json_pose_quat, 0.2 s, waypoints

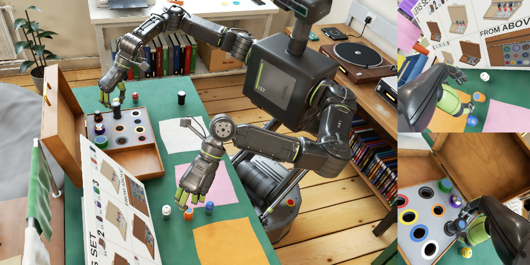R 576 -338 871, -3 2 -100, 100 3 -3, 26, tips 16 24 124, 24 66 125, 6 65 126, -10 43 56, -22 42 51. L 627 154 889, 0 -1 -100, -96 -28 0, 50, tips 15 -14 124, 24 -79 126, 6 -79 125, -10 -40 66, -21 -39 59. Base. Camera 991 526 1635, -51 -51 -69, -76 65 8
{"right": {"position": [0.576, -0.338, 0.871], "rotation": [0.015, -0.696, -0.718, 0.004], "gripper": 0.026, "thumb": [0.016, 0.024, 0.124], "index": [0.024, 0.066, 0.125], "middle": [0.006, 0.065, 0.126], "ring": [-0.010, 0.043, 0.056], "little": [-0.022, 0.042, 0.051]}, "left": {"position": [0.627, 0.154, 0.889], "rotation": [0.001, 0.800, -0.600, 0.003], "gripper": 0.050, "thumb": [0.015, -0.014, 0.124], "index": [0.024, -0.079, 0.126], "middle": [0.006, -0.079, 0.125], "ring": [-0.010, -0.040, 0.066], "little": [-0.021, -0.039, 0.059]}, "base": [0.000, 0.000, 0.000]}

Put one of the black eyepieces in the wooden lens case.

{"right": {"position": [0.577, -0.339, 0.868], "rotation": [0.017, -0.697, -0.717, 0.003], "gripper": 0.011, "thumb": [0.016, 0.035, 0.122], "index": [0.023, 0.061, 0.124], "middle": [0.006, 0.059, 0.124], "ring": [-0.011, 0.043, 0.056], "little": [-0.021, 0.042, 0.051]}, "left": {"gripper": 0.049, "index": [0.024, -0.078, 0.126], "middle": [0.006, -0.078, 0.125], "little": [-0.021, -0.039, 0.060]}}
